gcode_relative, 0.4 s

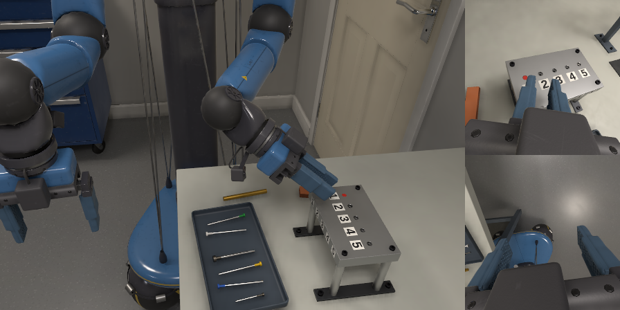R 571 -283 158, 0 0 -100, 0 -100 0, 94. L 558 153 145, 47 72 -51, 85 -53 2, 20. Camera 1004 -116 595, -77 18 -61, 21 98 1

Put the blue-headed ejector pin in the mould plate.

T2 G91 G1 X37.3 Y-75.9 Z-7.0 A-21.0 B10.2 C10.5 S20.5
